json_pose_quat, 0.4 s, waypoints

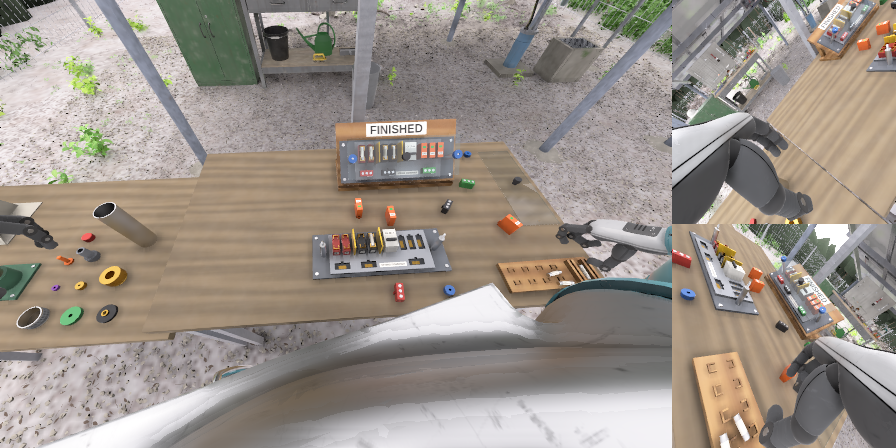R 159 -626 108, 3 2 -100, 95 31 3, 29, tips 16 17 107, 16 77 108, 6 44 74. L 388 400 263, 1 -1 -100, -87 50 -1, 66, tips 15 -6 124, 21 -88 125, 4 -87 125. Base. Head -18 57. Camera 110 -22 587, 52 -17 -84, -31 -95 0
{"right": {"position": [0.159, -0.626, 0.108], "rotation": [0.007, 0.589, 0.808, 0.015], "gripper": 0.029, "thumb": [0.016, 0.017, 0.107], "index": [0.016, 0.077, 0.108], "middle": [0.006, 0.044, 0.074]}, "left": {"position": [0.388, 0.400, 0.263], "rotation": [0.001, -0.500, 0.866, -0.004], "gripper": 0.066, "thumb": [0.015, -0.006, 0.124], "index": [0.021, -0.088, 0.125], "middle": [0.004, -0.087, 0.125]}, "base": [0.000, 0.000, 0.000], "head": [-0.313, 0.993]}

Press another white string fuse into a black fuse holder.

{"right": {"position": [0.117, -0.710, 0.063], "rotation": [0.012, 0.777, 0.629, 0.008], "gripper": 0.028, "thumb": [0.017, 0.017, 0.106]}, "left": {"rotation": [0.001, -0.500, 0.866, -0.003]}}
